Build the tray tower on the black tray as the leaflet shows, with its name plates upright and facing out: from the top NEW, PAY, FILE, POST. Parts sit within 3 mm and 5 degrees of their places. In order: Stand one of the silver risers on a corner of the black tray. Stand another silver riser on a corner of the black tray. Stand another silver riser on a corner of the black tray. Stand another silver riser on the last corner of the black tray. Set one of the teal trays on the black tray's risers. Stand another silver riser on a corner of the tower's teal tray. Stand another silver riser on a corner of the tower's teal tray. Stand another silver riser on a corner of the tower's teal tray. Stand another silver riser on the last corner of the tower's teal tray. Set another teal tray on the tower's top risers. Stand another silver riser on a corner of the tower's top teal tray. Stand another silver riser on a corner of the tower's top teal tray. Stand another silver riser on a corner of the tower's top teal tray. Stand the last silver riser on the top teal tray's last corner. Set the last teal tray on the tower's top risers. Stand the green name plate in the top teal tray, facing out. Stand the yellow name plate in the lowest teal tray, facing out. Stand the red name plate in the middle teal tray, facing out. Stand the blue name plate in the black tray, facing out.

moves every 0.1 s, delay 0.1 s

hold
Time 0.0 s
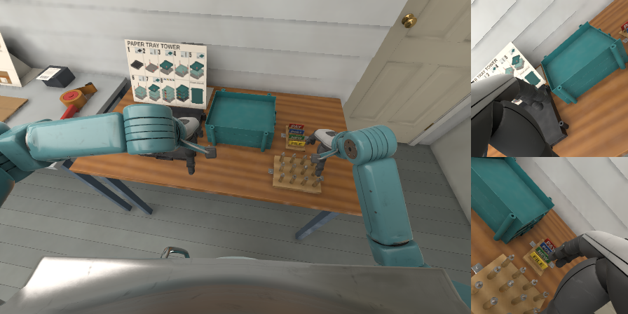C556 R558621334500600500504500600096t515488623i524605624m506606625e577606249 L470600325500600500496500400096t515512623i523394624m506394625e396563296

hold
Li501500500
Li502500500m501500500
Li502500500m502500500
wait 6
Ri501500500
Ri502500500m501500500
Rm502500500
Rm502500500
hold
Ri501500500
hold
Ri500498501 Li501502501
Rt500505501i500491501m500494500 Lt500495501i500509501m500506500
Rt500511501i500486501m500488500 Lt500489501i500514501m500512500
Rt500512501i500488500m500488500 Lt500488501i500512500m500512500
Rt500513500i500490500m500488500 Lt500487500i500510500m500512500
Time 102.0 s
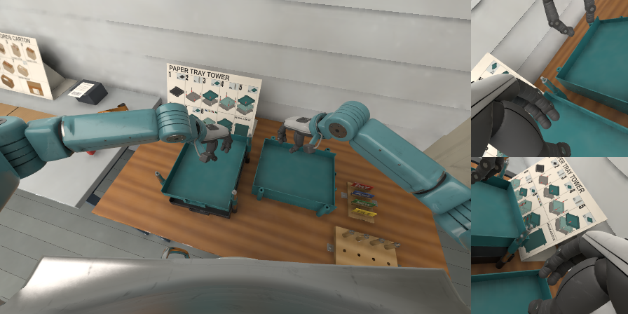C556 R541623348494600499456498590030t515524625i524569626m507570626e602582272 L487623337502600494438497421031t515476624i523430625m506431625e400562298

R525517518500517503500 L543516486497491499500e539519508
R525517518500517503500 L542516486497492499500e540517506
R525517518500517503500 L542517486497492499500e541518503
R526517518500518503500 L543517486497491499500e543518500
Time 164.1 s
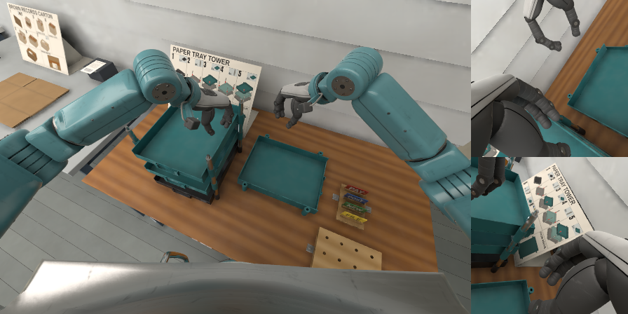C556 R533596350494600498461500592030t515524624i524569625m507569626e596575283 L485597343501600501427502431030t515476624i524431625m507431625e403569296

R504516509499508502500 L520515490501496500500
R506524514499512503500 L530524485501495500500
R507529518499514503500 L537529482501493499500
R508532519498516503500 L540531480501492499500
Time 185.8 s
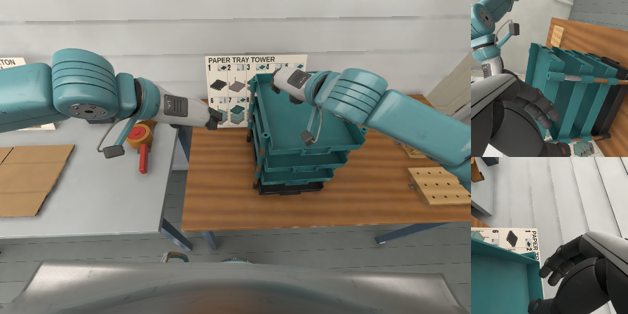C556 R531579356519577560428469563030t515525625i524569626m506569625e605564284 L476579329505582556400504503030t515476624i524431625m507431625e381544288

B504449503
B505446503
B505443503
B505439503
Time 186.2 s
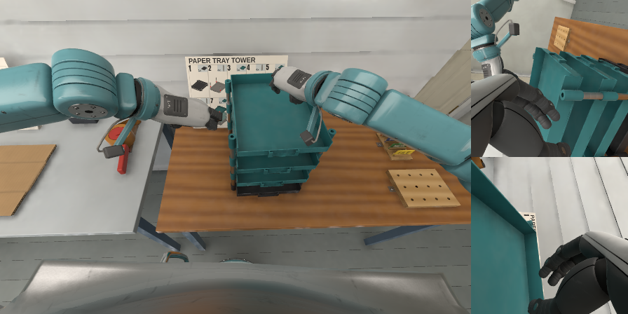C556 R531579356519577560428469563030t515525625i524569626m506569625e608564284 L476579329505582556400504503030t515476624i524431625m507431625e384544288

B506436503
R501500500 B506434503
B506432504
B506431504
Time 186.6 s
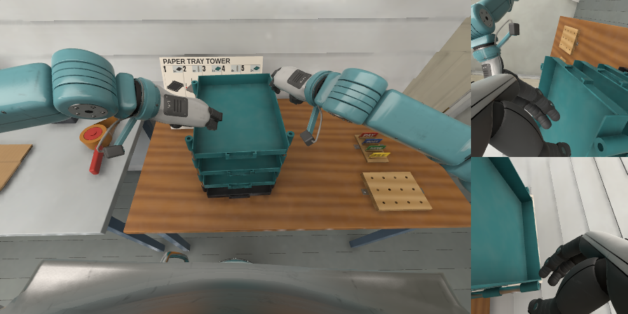C556 R531579356519577560428469563030t515525625i524569626m506569625e604564284 L476579329504582556400504503030t515476624i524431625m507431625e381544288

B506430504
B507429503
B507428503
B506429504
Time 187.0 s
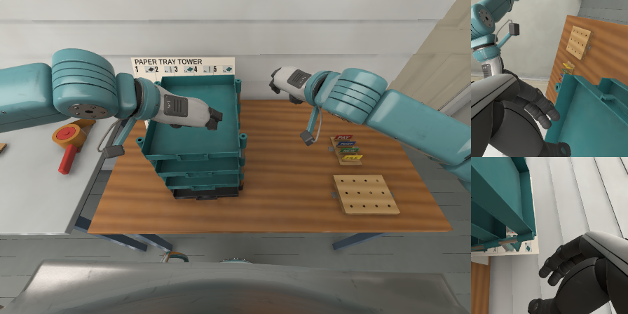C556 R531579356519577560428469563030t515525625i524569626m506569625e604564284 L476579329505582556400504503030t515476624i524431625m507431625e381544288

B506430504
B506430504
B506432504
B506434503
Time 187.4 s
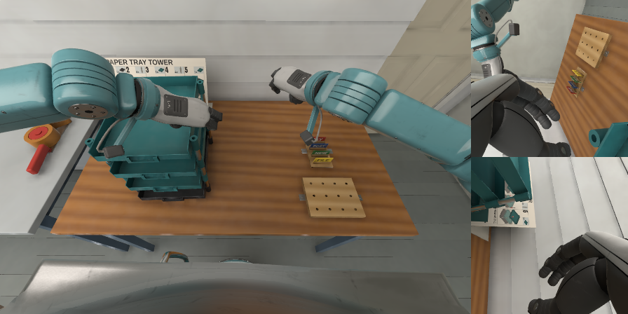C556 R531579356519577560428469563030t515525625i524569626m506569625e604564284 L476579329504582556400504503030t515476624i524431625m507431625e381544288

B506436503
B506439503
B505442503
B505446503
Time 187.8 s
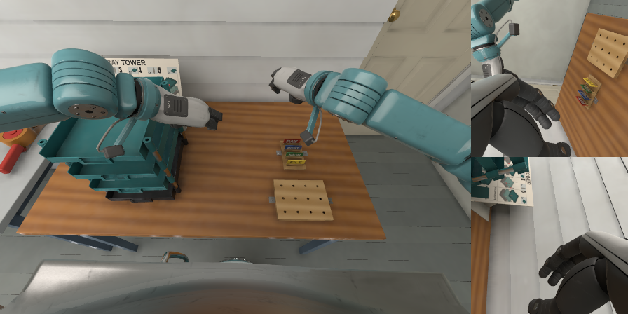C556 R531579356519577560428469563030t515525625i524569626m506569625e604564284 L476579329504583556400503503030t515476624i524431625m507431625e380544288

B504450503
B504454502
B504458502
B504463502
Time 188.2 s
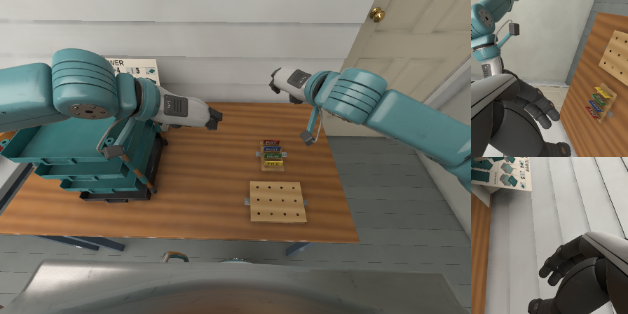C556 R531579356519577560428469563030t515525625i524569626m506569625e604564283 L476579329504583556400503503030t515476624i524431625m507431625e380544288

B503468502
B502473501
B502478501
B501483501
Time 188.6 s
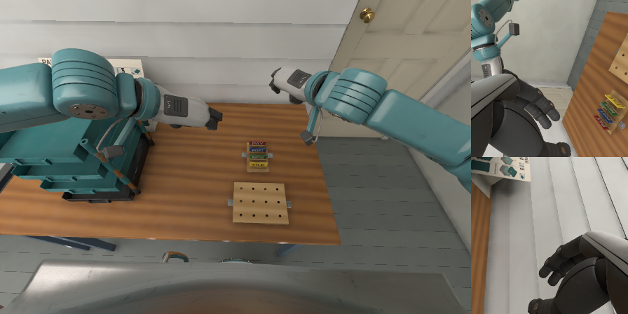C556 R531579356519577560428469563030t515525625i524569626m506569625e604564283 L476579329504583556400503503030t515476624i524431625m507431625e380544288

B501489501
B500495500
hold
hold
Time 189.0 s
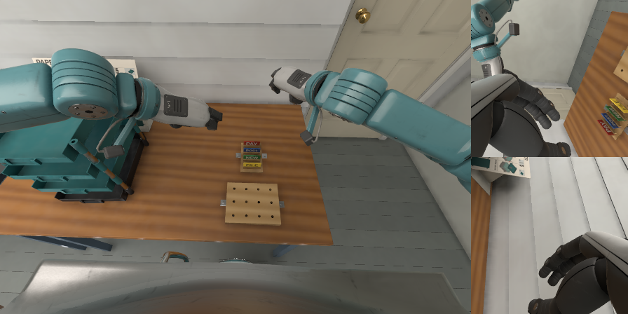C556 R531579356519577560428469563030t515525625i524569626m506569625e604564283 L476579329504583556400503503030t515476624i524431625m507431625e380544288

hold
hold
hold
Rt499495501i499506502m500495497
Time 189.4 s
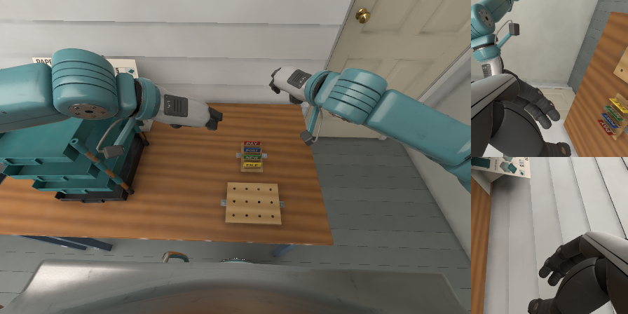C556 R531579356519577560428469563030t515525625i524569626m506569625e604564283 L476579329504583556400504503030t515476624i524431625m507431625e381544288

Rt500484502i497519502m499483485
Rt500472500i495527500m499477468
Rt500470498i495527497m500482460
Rt500479497i494517496m501492468
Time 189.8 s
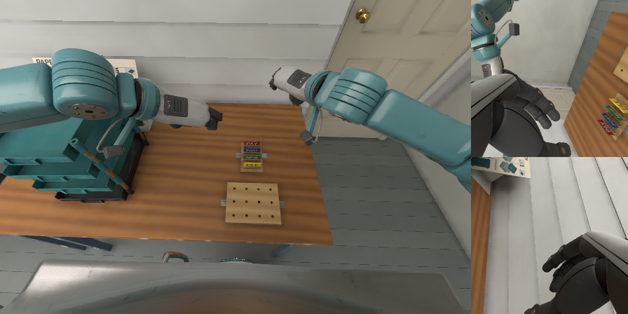C556 R531579356519577560428469563046t515509626i521588628m505551607e604564283 L476579329504583556400504503030t515476624i524431625m507431625e381544288

Rm501498486
Rm501499494
Rm500500497
Li500499500
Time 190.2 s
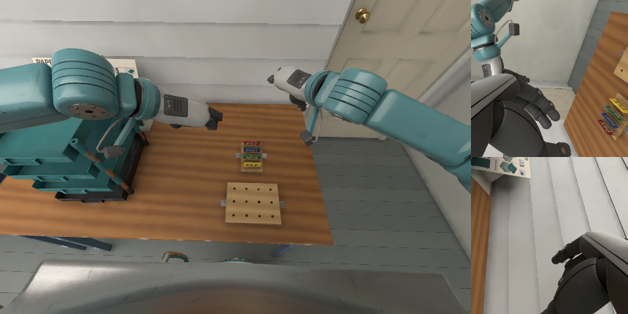C556 R531579356519577560428469563070t515489623i515605624m506543577e604564283 L476579329504583556400504503030t515476624i524431625m507431625e381544288

Lt500504501i500494501m500504498
Lt499515502i497483502m499517486
Lt500527501i495473501m499524469
Lt501529498i494474498m499520461
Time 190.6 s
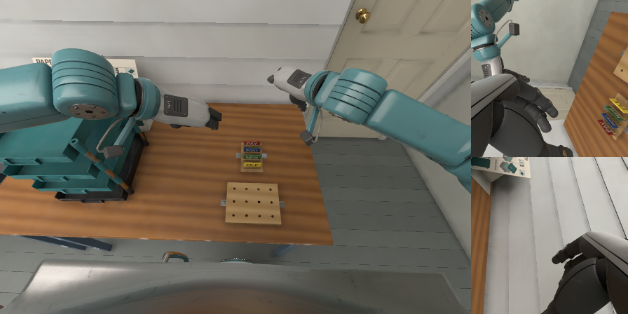C556 R531579356519577560428469563071t515488623i515605624m506543575e604564283 L476579329504583556400504503040t515486626i522418627m506444615e381544288

Lt501521497i494482496m501506470
Lt500511497m501501485
Lm501501494
Lm500500495
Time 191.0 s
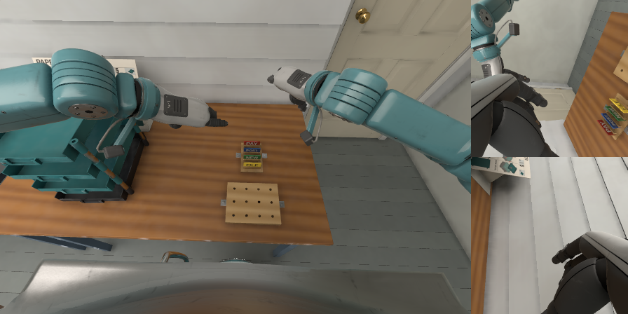C556 R531579356519577560428469563071t515488623i515605624m506543575e604564283 L476579329504583556400504503070t515511623i516395624m506456579e381544288

hold
hold
Lm500500499
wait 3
R497511499500497498500t500508501i500491501 L497511499501500500500t500491502i500509502
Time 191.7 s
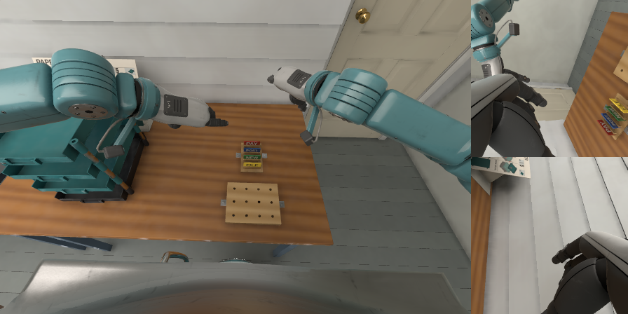C556 R531579356519577560428469563071t515488623i515605624m506543575e604564283 L476579329504583556400504503072t515512623i515395624m506456574e381544288

R494524497500493496500t500507502i500492502 L493524498502500500500i500508502
R490536495501489494500t500511502i500489502m500500498 L489537497503500501500t500487503i500511503m500500498
R488543494501486493500t500502500i500498500m501500500 L487545496504501501500t500498500i500501500m500501500
R488547494501485492500t500505501i500494501m500500499 L486550495505501501500t500495501i500505501m500500499
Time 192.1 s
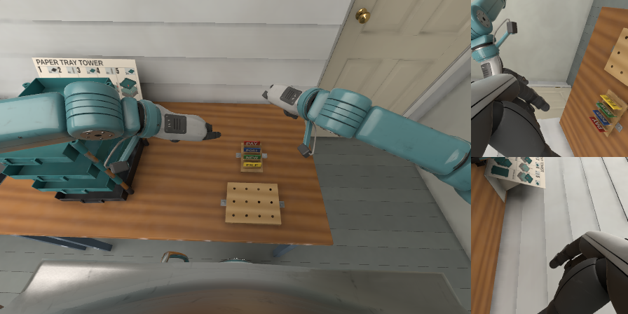C556 R527590354517576563419474553056t515498625i515594626m506543573e604567282 L473591329504581559400503503055t515501625i515405627m506456573e378549284

R487548495501485492500t500498499i500503499m500500501 L486550496505500500500t500491501i500510501m500500497
R487548494501486492500t500499499 L485550496505500500500t500502499i500498499m500500501
R487548494501486493500e494508500 L485549495505501501500t500502499i500497499m500500501
R487547494501485493500i500501500e492506503 L486549495504501501500t500496500i500503500m500500499
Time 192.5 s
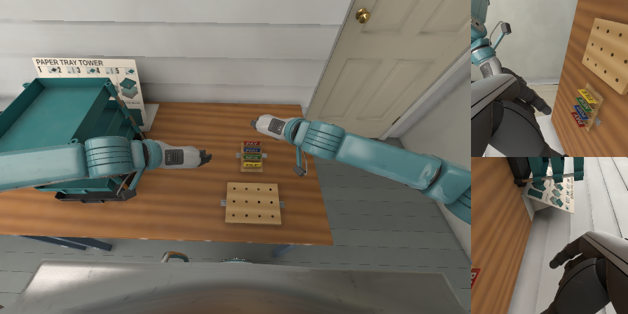C556 R522611352512573567407484534057t515497624i515596625m506543574e603573279 L466612327504576565400502504051t515498625i515408627m506457573e375558275

R488547495500485492500 L487548496504500501500t500503499i500497499m500500501
R488548495500485492500 L488542497504500501500
R488548495501486492500 L490535497504501501500t500506499
R491548495501490494500 L493525498
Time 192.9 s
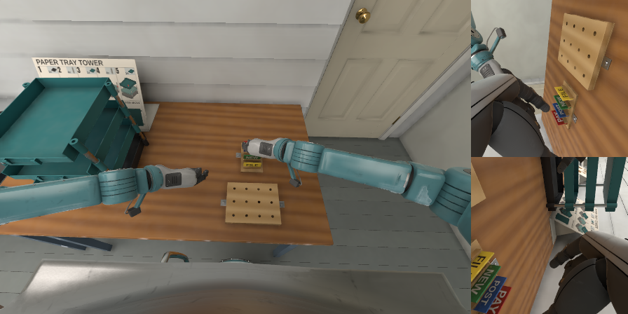C556 R516632350505571570401495512058t515497624i515596625m506543574e598576281 L461631326504572569400500505055t515501624i515405626m506457574e375567268

R495547497500494497500 L495517498501500500500
R498542498500497499500 L497509499
R499534499
R500525500
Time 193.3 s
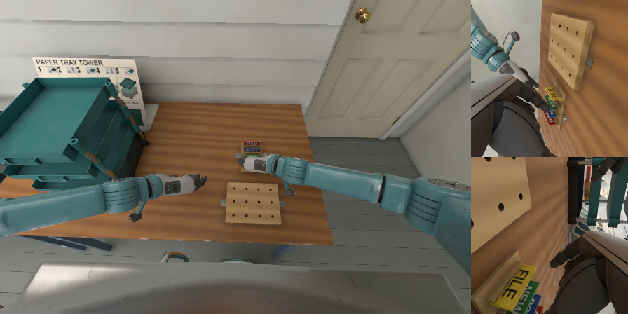C556 R514651349503570571400500504058t515497624i515596625m506543574e591583280 L459638325504571570400500505058t515503624i515404625m506457574e376571264

R500517500
R500508500
R500502500
hold
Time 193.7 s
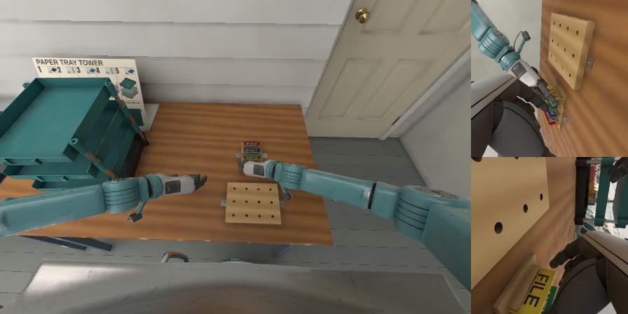C556 R514657349503570571400500504058t515497624i515596625m506543574e587587278 L459638325504571570400500505058t515503624i515404625m506457574e376571264

hold
Rt500504500i500497500
Rt500510500i500491500
Rt500503500i500499500
Rt500506500i500496500m500500498
Rt500503500m500501500
Rt500506500i500495500m500500501
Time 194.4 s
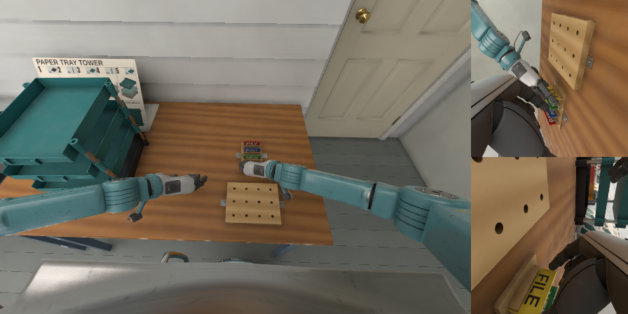C556 R514657349503570571400500504047t515505624i515590625m506544573e587587278 L459638325504571570400500505058t515503624i515404625m506457574e376571264

Ri500495500m500500501
Ri500497500
Rt500504500i500496500m500500497
Rt500505500i500495500
Rm500500497
Rm500500497
hold
R500497500
R500493500
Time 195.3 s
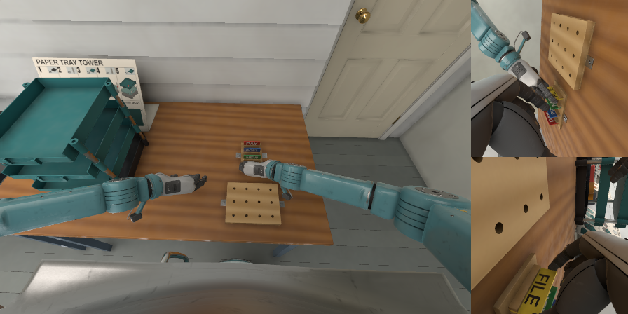C556 R514657349503570571400500504044t515506624i515588625m506544569e587587278 L459638325504571570400500505058t515503624i515404625m506457574e376571264

R500484501
R501475501
R504465499499500500500
R510459496 L502500501
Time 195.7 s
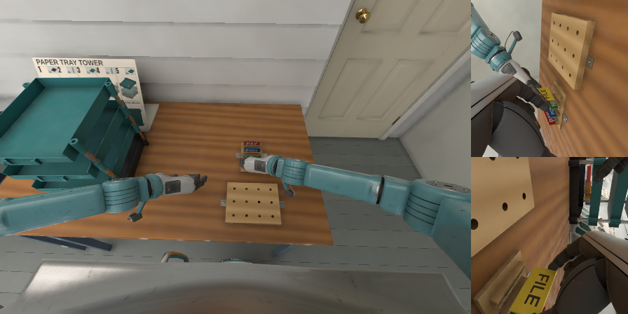C556 R515646349503571571400500504044t515506624i515588625m506544569e593581280 L459638325504571570400500505058t515503624i515404625m506457574e376571264

R523466490500502501500 L510500506
R536478485500505503500 L520500512
R543485483500506504500 L530501518
R544486482500505503500 L538501523501499500500
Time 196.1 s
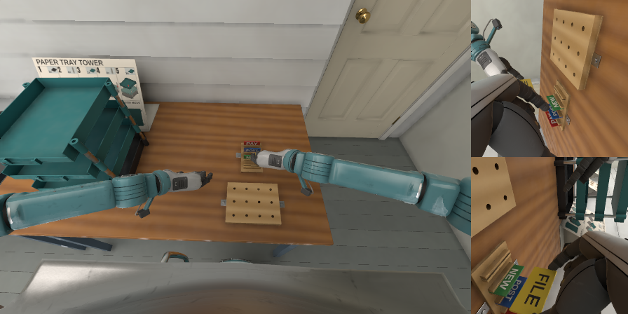C556 R526635344504571570400497509044t515506624i515588625m506544569e603575276 L465638329504571570400500505058t515503624i515404625m506457574e379573268

R544487482500505503500 L541501526
R543487483501506503500 L541501526e536510531
R538489485501505503500 L541501525
R531492488500504503500 L541501525
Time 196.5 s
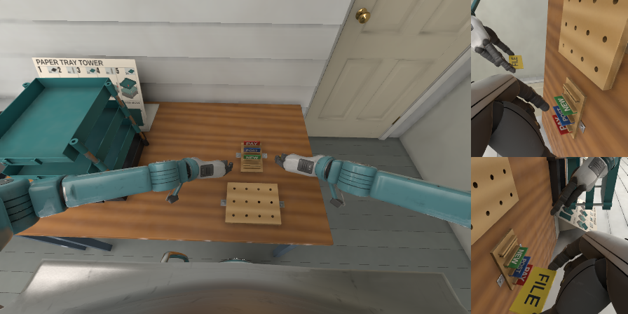C556 R544630336507571570402492517044t515506624i515588625m506544569e617570261 L483639340503570571400500504058t515503624i515404625m506457574e393580280

R522494491500503502500 L541502525
R515495494500502501500 L541501525
R508498497 L541501525
L540503524500499500500
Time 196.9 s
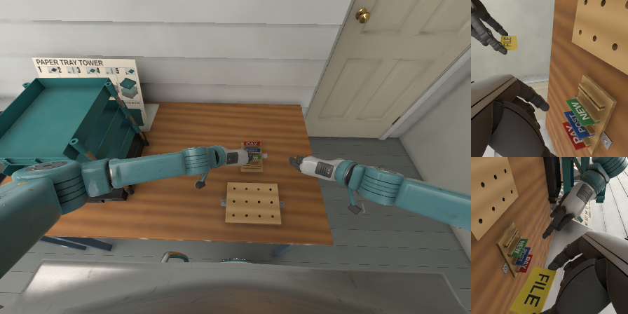C556 R553627333507571570403490520044t515506624i515588625m506544569e623565253 L501639351503570571400500504058t515503624i515404625m506457574e410582291

L533515520
L523527514
L511533506
L503532501
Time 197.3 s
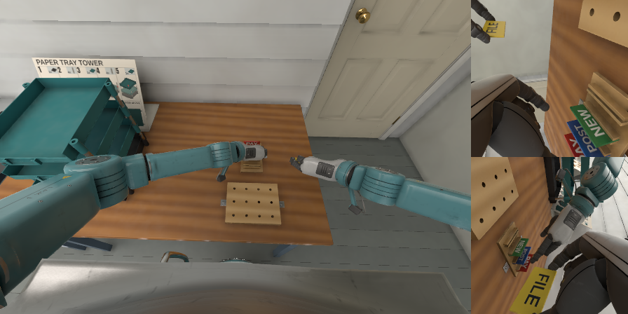C556 R553627333507571570403490521044t515506624i515588625m506544569e623565252 L513647358502571571400500503058t515503624i515404625m506457574e429583295

L500526500
L499518500
L499509499
hold
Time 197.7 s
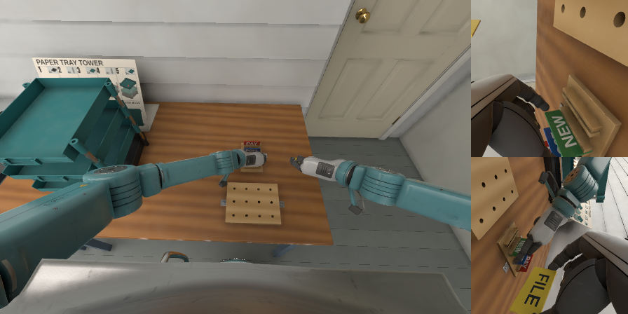C556 R553627333507571570403490520044t515506624i515588625m506544569e623565252 L514657358502571571400500503058t515503624i515404625m506457574e436588291

L500500500
hold
Lt500496500i500503500
Lt500491500i500509500
Lt500497500i500502500
Lt500495500i500505500m500500498
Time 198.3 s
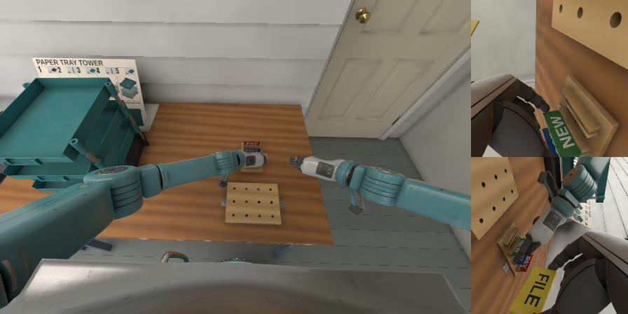C556 R553627333507571570403490520044t515506624i515588625m506544569e623565252 L514657358502570571400500503051t515499624i515408625m506457574e436588291

Lt500498500i500503500m500499500
Lt500495500i500505500m500500501
Lt500498500i500502500m500500501
Lt500496500i500504500m500500498
Lm500500497
Lt500495500i500505500m500500497
Lm500500497
Lm500500497
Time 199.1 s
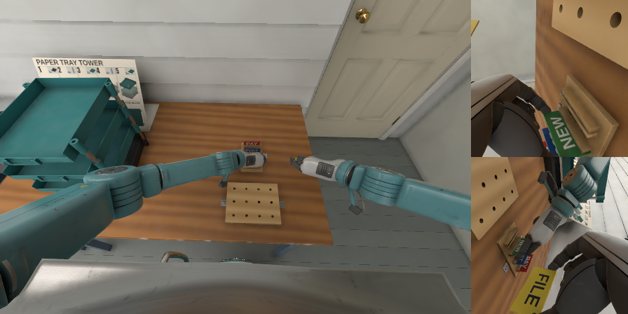C556 R553627333507571570403490520044t515506624i515588625m506544569e623565252 L514657358502570571400500503045t515494624i515413625m506456570e436588291

hold
L500497500
L500493500
L500485500
L500476500
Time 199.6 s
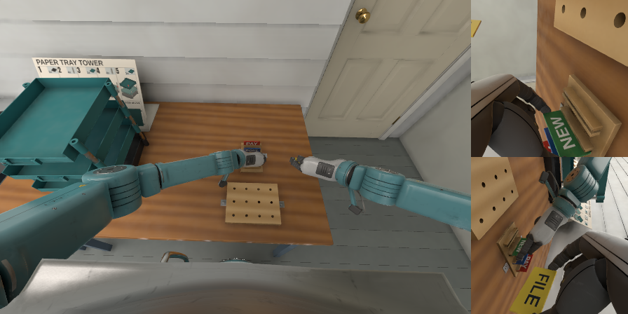C556 R553627333507571570403490520044t515506624i515588625m506544569e623565252 L514656358503570571400500503045t515494624i515413625m506456569e435587292

L499464498
L498456495499501500500
L496453490499503499500
L494455485500504498500
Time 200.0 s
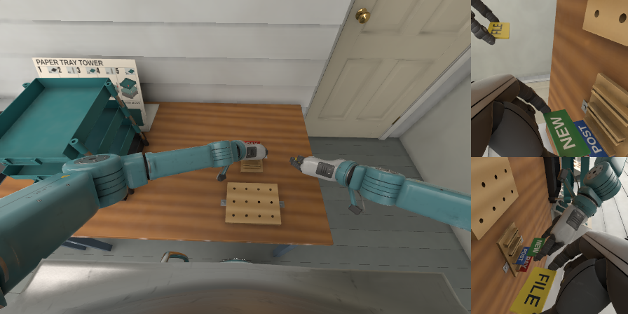C556 R553627333507571570403490520044t515506624i515588625m506544569e623565252 L513641357503571571400500504045t515494624i515413625m506456569e427582296

L492456481500504498500
L491456479499503498500
L491456479499503497500e474478505
L491456480500504497500e476476504
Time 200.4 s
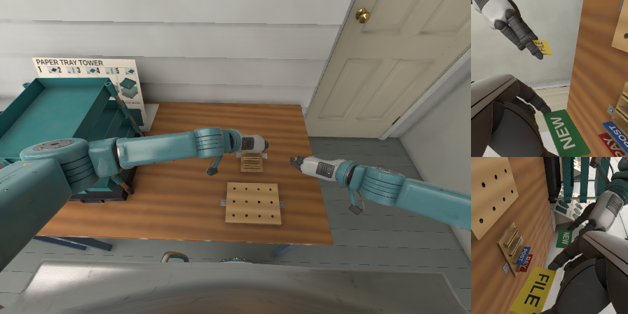C556 R553627333507571570403490520044t515506624i515588625m506544569e623565252 L510622349509571570400503509045t515494624i515413625m506456569e415574298

L492457480500504498500
L492456479499504498500
L492456479499504498500
L492457480499504498500
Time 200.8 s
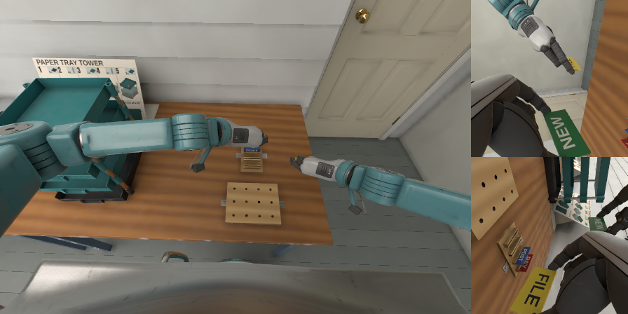C556 R553627333507571570403490520044t515506624i515588625m506544569e623565252 L507603340515570569401507515045t515494624i515413625m506456569e405564300

L493463483499503498500
L494470486500503498500
L496478490
L497484493500501499500
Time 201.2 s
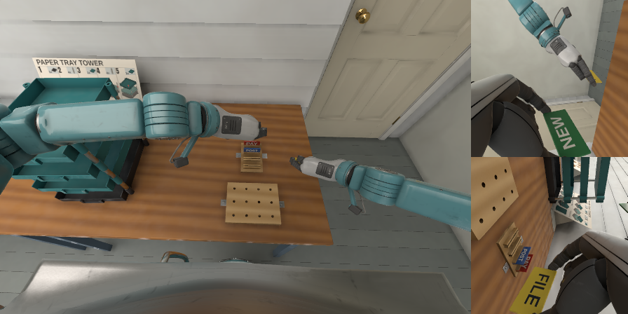C556 R553627333507571570403490520044t515506624i515588625m506544569e623565252 L504587333521570568402510520045t515494624i515413625m506456569e399556300

hold
L500498499
hold
hold
B499502501
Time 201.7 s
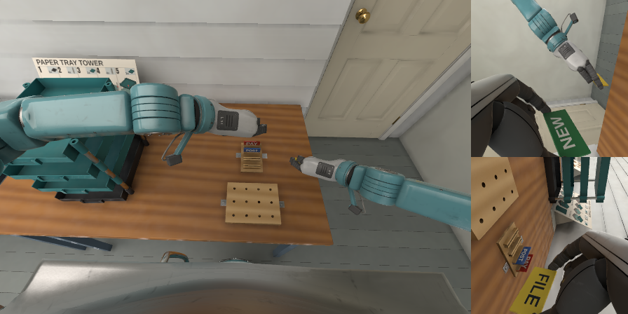C556 R553627333507571570403490520044t515506624i515588625m506544569e623565252 L503582331522570568403510521045t515494624i515413625m506456569e398554299

B498508502
B496517504
B493526507
R498499500 B491534510
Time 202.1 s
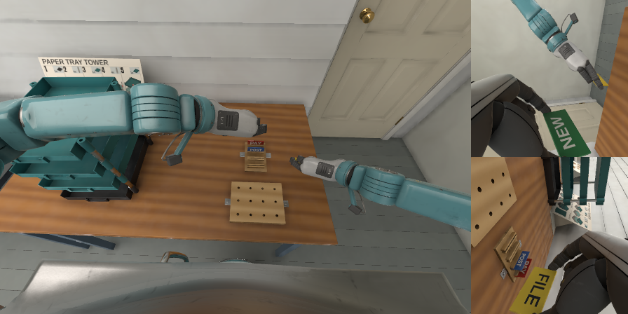C556 R553628333507571570403490520044t515506624i515588625m506544569e624565252 L503583331522570568403510521045t515494624i515413625m506456569e399554300

B489542512
B487548513
B486553514
B485558516
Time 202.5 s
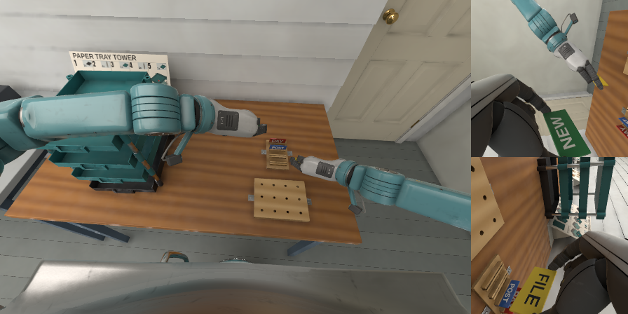C556 R553627333507571570403490520044t515506624i515588625m506544569e626565252 L503583331522570568403510521045t515494624i515413625m506456569e401554300

B483561517
Rt499505500m500500499 B482564518
B482565518
B483565518
